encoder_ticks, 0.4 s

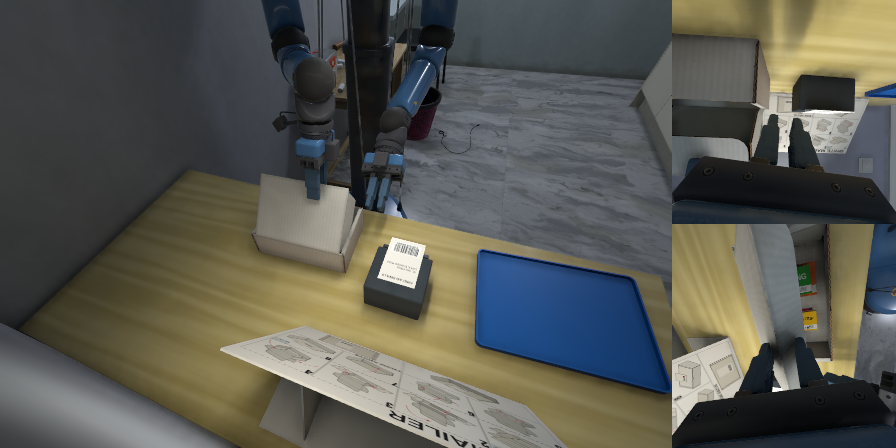R joints -34 25 80 -8 -93 -57, 554 62 173, 25 0 -97, -97 0 -25, 31. L joints -9 -19 98 -30 -18 26, 500 181 106, 90 1 -44, 5 99 12, 18. Torso joints 831. Base. Camera 1019 301 635, -61 -27 -75, -32 94 -7
1665,2332,2962,1955,987,1395,31,1942,1833,3163,1706,1848,2339,18,831,0,0,2048

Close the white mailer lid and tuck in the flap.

1638,2272,3014,1907,1053,1422,30,2049,1833,3186,2056,1813,1740,18,830,0,0,2048
